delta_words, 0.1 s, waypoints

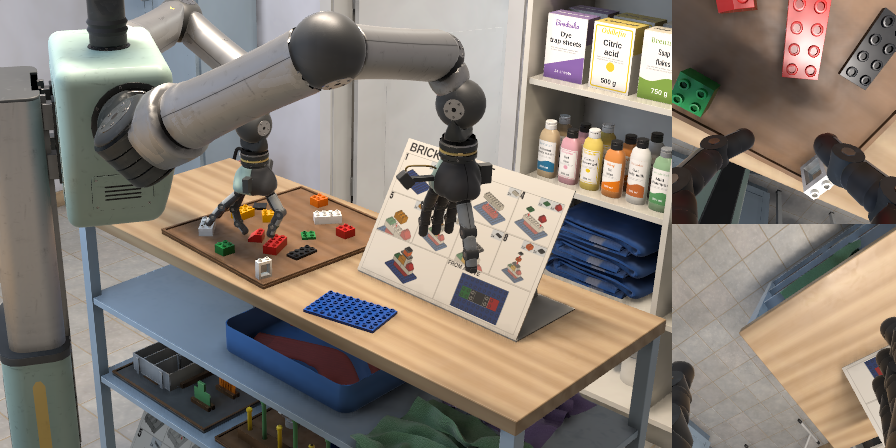R 192 692 1534, 0 100 0, -28 0 96, 126, tips 0 -75 145, 23 74 147, 0 74 147, -23 74 147. L -163 892 2050, 1 100 0, 95 -1 -33, 42, tips 0 31 145, 23 -102 129, 0 -29 147, -23 -102 129. Base. Camera 1835, 0 39 92, 100 -1 0

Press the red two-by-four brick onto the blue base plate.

R up 1 tipaway 0 L down 1 tipaway 0 open 1t500500500i500500500m500500500r500500500 B500500500
